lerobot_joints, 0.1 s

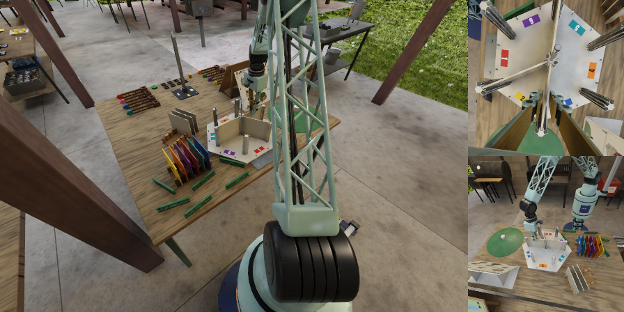R joints 36 51 83 0 45 -126, 760 -535 180, 1 -1 -100, 100 0 1, 18. Torso joints 160. Base. Camera 43 162 848, 53 -40 -75, -61 -80 0
{"j1.pos": 36.2, "j2.pos": 51.4, "j3.pos": 83.4, "j4.pos": -0.1, "j5.pos": 44.6, "j6.pos": -126.0, "grip.pos": 10, "t1.pos": 160.3, "forward.pos": 0.0, "left.pos": 0.0, "turn_left.pos": 0.0}

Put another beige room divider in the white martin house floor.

{"j1.pos": 35.9, "j2.pos": 49.7, "j3.pos": 82.8, "j4.pos": -0.1, "j5.pos": 46.9, "j6.pos": -125.2, "grip.pos": 10, "t1.pos": 160.5, "forward.pos": 0.0, "left.pos": 0.0, "turn_left.pos": 0.0}
